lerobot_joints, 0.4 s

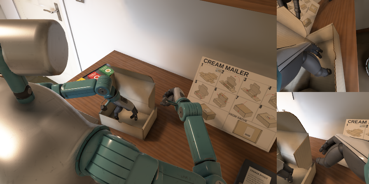R joints 31 47 -34 108 60 -39 44, 523 -153 161, 9 70 -71, 99 4 17, 22, tips 15 25 123, 21 62 124, 4 62 124. L joints 46 19 -63 101 40 -76 13, 423 9 43, -10 13 -99, -61 77 16, 66, tips 15 -13 124, 21 -104 124, 4 -85 126. Torso joints 373. Base. Camera -127 -419 847, 63 39 -68, 50 -86 -3
{"right_j1.pos": 30.9, "right_j2.pos": 46.7, "right_j3.pos": -34.0, "right_j4.pos": 107.5, "right_j5.pos": 59.5, "right_j6.pos": -38.9, "right_j7.pos": 43.8, "right_grip.pos": 23, "right_thumb_x.pos": 14.8, "right_thumb_y.pos": 24.9, "right_thumb_z.pos": 123.1, "right_index_x.pos": 20.6, "right_index_y.pos": 62.1, "right_index_z.pos": 124.4, "right_middle_x.pos": 4.4, "right_middle_y.pos": 61.9, "right_middle_z.pos": 123.6, "left_j1.pos": 46.4, "left_j2.pos": 19.3, "left_j3.pos": -62.7, "left_j4.pos": 100.6, "left_j5.pos": 39.7, "left_j6.pos": -75.6, "left_j7.pos": 13.4, "left_grip.pos": 69, "left_thumb_x.pos": 14.8, "left_thumb_y.pos": -13.4, "left_thumb_z.pos": 124.4, "left_index_x.pos": 21.2, "left_index_y.pos": -104.2, "left_index_z.pos": 123.5, "left_middle_x.pos": 4.1, "left_middle_y.pos": -84.6, "left_middle_z.pos": 126.0, "t1.pos": 372.6, "forward.pos": 0.0, "left.pos": 0.0, "turn_left.pos": 0.0}

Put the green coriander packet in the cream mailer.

{"right_j1.pos": 45.0, "right_j2.pos": 47.6, "right_j3.pos": -41.8, "right_j4.pos": 102.0, "right_j5.pos": 74.0, "right_j6.pos": -49.3, "right_j7.pos": 17.4, "right_grip.pos": 46, "right_thumb_x.pos": 15.2, "right_thumb_y.pos": 16.4, "right_thumb_z.pos": 124.4, "right_index_x.pos": 20.8, "right_index_y.pos": 76.3, "right_index_z.pos": 125.5, "right_middle_x.pos": 4.4, "right_middle_y.pos": 75.9, "right_middle_z.pos": 125.2, "left_j1.pos": 48.9, "left_j2.pos": 27.0, "left_j3.pos": -57.6, "left_j4.pos": 118.7, "left_j5.pos": 43.5, "left_j6.pos": -88.0, "left_j7.pos": 24.4, "left_grip.pos": 76, "left_thumb_x.pos": 14.8, "left_thumb_y.pos": -3.4, "left_thumb_z.pos": 124.3, "left_index_x.pos": 21.2, "left_index_y.pos": -90.7, "left_index_z.pos": 125.3, "left_middle_x.pos": 4.0, "left_middle_y.pos": -90.3, "left_middle_z.pos": 125.4, "t1.pos": 372.4, "forward.pos": -0.1, "left.pos": 0.2, "turn_left.pos": 0.0}
